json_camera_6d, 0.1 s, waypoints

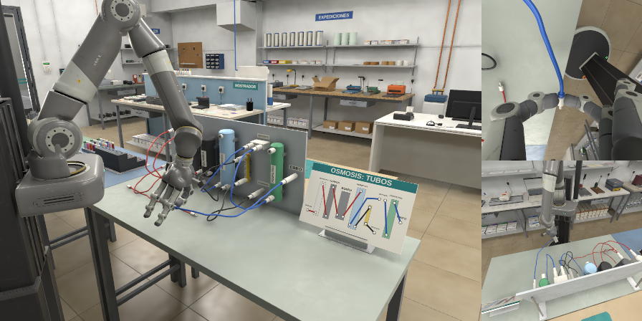R -235 167 1160, -24 91 35, -52 18 -83, 6, tips 0 -17 157, 30 106 172, 0 13 161, -30 96 176. Base. Camera 670, -1 -95 -31
{"arm": {"position": [-0.235, 0.167, 1.160], "rotation": [0.819, 0.382, -0.428, -0.520, 0.182, -0.835], "gripper": 0.006, "thumb": [0.000, -0.017, 0.157], "index": [0.030, 0.106, 0.172], "middle": [0.000, 0.013, 0.161], "ring": [-0.030, 0.096, 0.176]}, "base": [0.000, 0.000, 0.000]}

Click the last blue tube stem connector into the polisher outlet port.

{"arm": {"position": [-0.213, 0.105, 1.113], "rotation": [0.605, 0.400, -0.688, -0.763, 0.046, -0.644], "gripper": 0.000, "thumb": [0.000, 0.003, 0.144], "index": [0.030, 0.108, 0.171], "middle": [0.000, -0.022, 0.134], "ring": [-0.030, 0.094, 0.177]}, "base": [0.000, 0.000, 0.000]}
